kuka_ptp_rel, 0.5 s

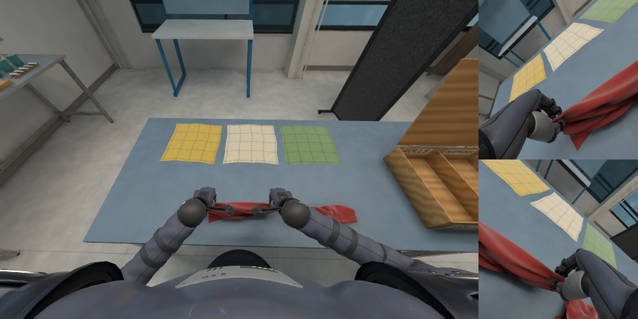R joints 5 39 -53 130 -2 -84 63, 346 -136 81, -7 0 -100, 100 -1 -7, 0, tips 16 42 123, 21 57 126, 4 56 125, -13 52 121, -28 53 109. L joints -8 22 -37 128 -10 -83 42, 350 110 81, -6 0 -100, -100 1 6, 0, tips 16 -42 122, 22 -57 125, 4 -56 125, -13 -53 122, -27 -55 110. Torso joints 835. Base. Head 0 54. Camera 123 0 716, 58 0 -81, 0 -100 0

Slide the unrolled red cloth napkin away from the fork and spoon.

R: PTP_REL {A1 5.63, A2 -2.07, A3 3.68, A4 -0.61, A5 10.78, A6 -6.59, A7 -4.03}
R: SET_thumb({thumb_x 0.0, thumb_y 1.0, thumb_z -0.6})
R: SET_index({index_x 0.5, index_y -0.9, index_z -0.8})
R: SET_middle({middle_x -0.2, middle_y -1.1, middle_z -0.6})
R: SET_ring({ring_x 0.0, ring_y -0.9, ring_z 0.0})
R: SET_little({little_x 0.9, little_y -0.9, little_z 0.0})
L: PTP_REL {A1 6.63, A2 -3.01, A3 2.90, A4 -0.69, A5 7.49, A6 -9.61, A7 -3.92}
L: SET_index({index_x 0.2, index_y 1.5, index_z -0.1})
L: SET_middle({middle_x 0.4, middle_y 1.1, middle_z 0.1})
L: SET_ring({ring_x 0.0, ring_y 1.1, ring_z 0.0})
L: SET_little({little_x -0.1, little_y 1.2, little_z 0.0})
